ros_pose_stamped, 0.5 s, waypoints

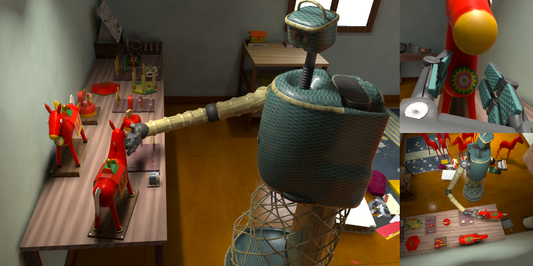R 806 34 207, 15 97 18, 97 -10 -23, 56. Base. Camera 409 1311 1153, 3 -84 -54, -100 -6 4
pose: {position: {x: 0.8059, y: 0.0340, z: 0.2070}, orientation: {x: -0.532, y: -0.360, z: -0.518, w: 0.565}}
gripper: {position: 0.0563}
base: {forward: 0.0000, left: 0.0000, turn_left: 0.000}

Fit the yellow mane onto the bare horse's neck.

pose: {position: {x: 0.7951, y: -0.0390, z: 0.2039}, orientation: {x: -0.551, y: -0.411, z: -0.490, w: 0.537}}
